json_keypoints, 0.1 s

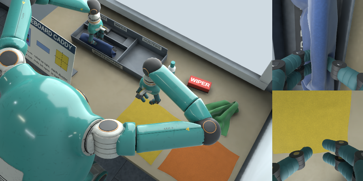R 380 -192 149, -1 0 -100, 0 100 0, 14, tips 0 -16 146, 12 15 147, -12 15 147. L 551 261 57, -1 0 -100, -100 -4 1, 8, tips 0 16 144, 12 -8 146, -12 -9 146. Base. Camera -186 -517 1264, 44 30 -85, 60 -80 3
{"right": {"points": [381.4, -191.7, 269.1, 380.4, -209.0, 149.2, 380.3, -174.6, 149.1], "thumb": [0.0, -16.4, 145.6], "index": [11.5, 15.0, 146.6], "middle": [-11.5, 15.1, 146.9]}, "left": {"points": [552.3, 261.3, 176.6, 537.5, 260.6, 56.7, 565.2, 261.7, 56.5], "thumb": [0.0, 16.1, 144.1], "index": [11.5, -8.3, 145.8], "middle": [-11.5, -9.0, 146.3]}, "base": [0.0, 0.0, 0.000]}

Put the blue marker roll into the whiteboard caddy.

{"right": {"points": [381.1, -191.4, 269.3, 380.2, -208.6, 149.3, 380.1, -174.3, 149.3], "index": [11.5, 15.0, 146.8], "middle": [-11.5, 15.0, 147.0]}, "left": {"points": [554.2, 260.8, 173.5, 543.3, 260.3, 53.6, 563.3, 261.1, 53.4], "thumb": [0.0, 6.9, 140.5], "index": [11.5, 0.5, 141.9], "middle": [-11.5, -0.4, 142.9]}, "base": [0.1, 0.0, 0.000]}
